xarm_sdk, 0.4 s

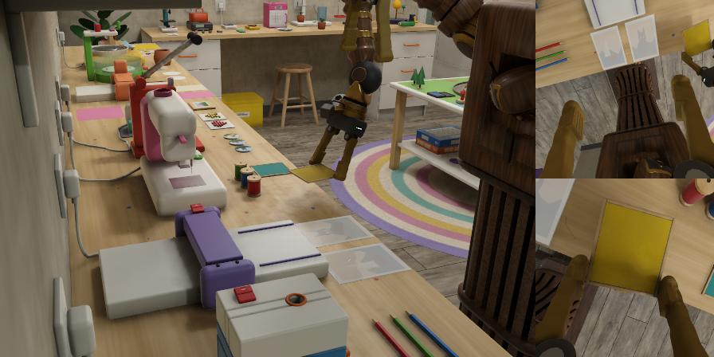R 394 -257 68, 40 6 -91, 16 -99 0, 80. L 456 -27 363, 0 0 -100, 0 -100 0, 100. Camera 906 747 497, -32 -87 -38, -94 34 1
right.set_servo_cartesian([393.8, -257.4, 67.9, 179.8, -24.0, 9.2])
right.set_gripper_position(678)
left.set_servo_cartesian([456.5, -27.3, 362.9, -179.7, 0.1, 0.0])
left.set_gripper_position(850)

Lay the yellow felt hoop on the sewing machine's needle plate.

right.set_servo_cartesian([492.3, -296.9, 83.3, 179.6, -23.9, 3.3])
right.set_gripper_position(629)
left.set_servo_cartesian([456.8, -27.3, 362.8, -179.8, 0.0, 0.0])
